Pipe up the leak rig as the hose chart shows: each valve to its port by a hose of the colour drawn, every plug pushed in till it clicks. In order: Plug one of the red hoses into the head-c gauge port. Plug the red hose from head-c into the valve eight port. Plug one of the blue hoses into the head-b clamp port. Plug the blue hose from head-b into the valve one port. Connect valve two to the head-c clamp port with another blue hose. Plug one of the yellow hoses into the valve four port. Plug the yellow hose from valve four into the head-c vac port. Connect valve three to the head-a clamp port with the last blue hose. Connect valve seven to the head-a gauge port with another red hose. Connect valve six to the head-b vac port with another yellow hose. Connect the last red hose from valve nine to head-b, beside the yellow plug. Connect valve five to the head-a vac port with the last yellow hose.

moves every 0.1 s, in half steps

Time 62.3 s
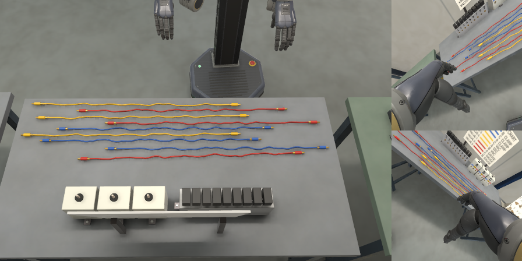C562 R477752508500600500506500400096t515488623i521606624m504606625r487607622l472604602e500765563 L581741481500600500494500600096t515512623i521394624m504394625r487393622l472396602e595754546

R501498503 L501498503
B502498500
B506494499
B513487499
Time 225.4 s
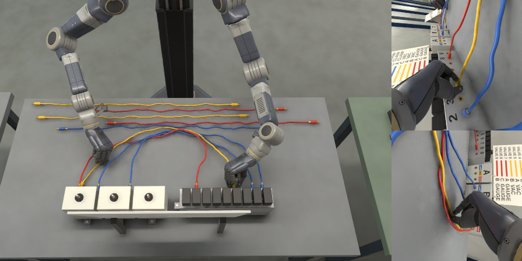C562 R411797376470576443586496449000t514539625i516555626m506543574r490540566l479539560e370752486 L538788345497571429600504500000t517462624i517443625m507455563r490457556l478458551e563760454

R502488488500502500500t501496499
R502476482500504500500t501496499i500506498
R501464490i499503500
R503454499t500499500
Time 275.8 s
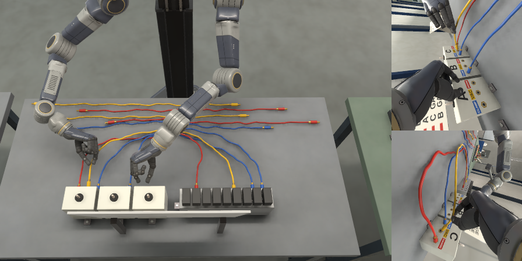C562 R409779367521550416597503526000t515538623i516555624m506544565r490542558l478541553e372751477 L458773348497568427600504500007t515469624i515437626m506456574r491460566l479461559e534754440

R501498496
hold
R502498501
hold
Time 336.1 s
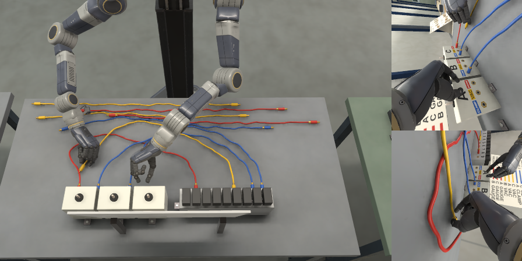C562 R397798376474568431592496462008t513530625i515564626m506544575r490540566l479539560e369753494 L458773348497568427600504500007t515469624i515437626m506456574r491460566l479461559e534754440

Rt503506500
Rt502506500i501491499
Ri501490499
Rt501506500i501490499
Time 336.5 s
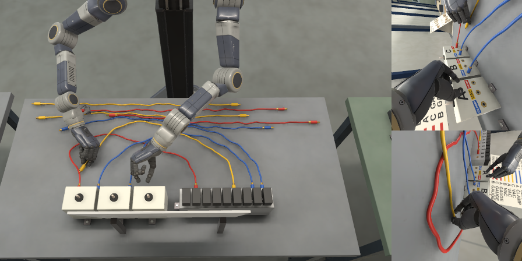C562 R398798376474567431592496462000t514537625i515560627m506544575r490540566l479539560e369753494 L458772348497568427600504500007t515469624i515437626m506456574r491460566l479461559e534754440

Rt501506499i501490498
Rt502504499i502490498
Rt502510497i503484495m500500498r500500498l500500499
Rt503516494i504478492m500500497r500500497l501500497
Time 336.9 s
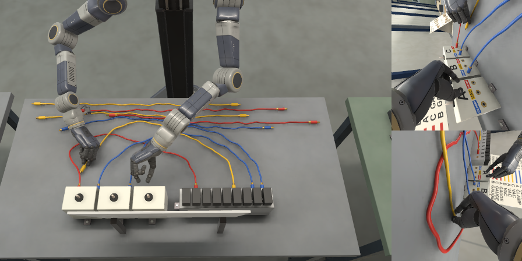C562 R398798375474567431592496462000t514539625i516557627m506544574r490540566l478539559e369753494 L458772348497568427600504500007t515469624i515437626m506456574r491460566l479461559e534754440

R501502503502500501500t503518493i504476491m500500497
R503498503502498501500m500500497r500500497l501501497
R512494502500490500500m500500497r500500497l501501497
R522492503497480501500m500500497
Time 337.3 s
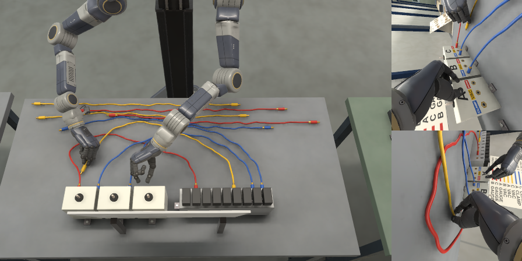C562 R398797375477568430593496464000t515539625i518555627m506544570r490540562l479540556e369753493 L457773348497568427600504500007t515469624i515437626m506456574r491460566l479461559e534754440

R529492501495472503500t501516495i501480493m500500497r500500497l500500498
R528492499495468503500t500510497i500486495m500500497l500500498
R525492494496468501500t499509497i497488496m500500497r500501497l500500498
R523492489496468501500t497510497m500500497l500501499e506500464
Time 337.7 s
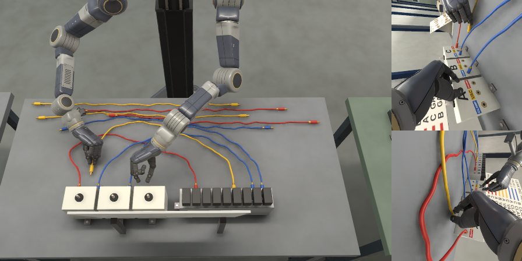C562 R404796375490565425599496483000t517538625i521555627m506544567r490540559l479540553e372755490 L458772348497568427600504500007t515469624i515437626m506456574r491460566l479461559e534755440

R515486480494470500500l500501499e503490454
R509480472494474500500r499502499
R506476464497484501500
R503474459
